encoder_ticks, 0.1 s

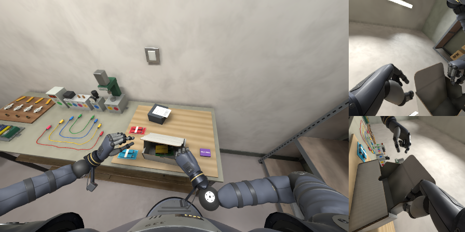R joints 31 41 -101 126 -67 -69 63, 377 -32 139, 84 4 -54, 37 69 63, 0, tips 12 40 123, 17 52 124, 7 45 63, -10 43 56, -22 41 51. L joints -2 72 -46 110 31 55 18, 389 195 213, 51 -80 -32, -19 26 -95, 11, tips 15 -28 124, 15 -65 125, 6 -44 75, -10 -40 66, -21 -39 60. Torso joints 776. Base. Head 0 49. Camera 128 0 685, 66 0 -75, 0 -100 0
2399,2512,898,3480,1291,1265,2770,0,12,40,123,17,52,124,7,45,63,-10,43,56,-22,41,51,2031,2867,1521,3297,2401,2668,2251,11,15,-28,124,15,-65,125,6,-44,75,-10,-40,66,-21,-39,60,776,0,0,2048,2047,2603

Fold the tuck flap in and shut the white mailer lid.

2400,2512,899,3478,1291,1265,2771,0,18,49,120,19,42,120,7,45,63,-10,43,57,-21,41,52,2047,2838,1512,3289,2417,2686,2322,11,15,-28,124,15,-65,125,6,-43,74,-10,-40,66,-22,-39,60,776,0,0,2048,2049,2602
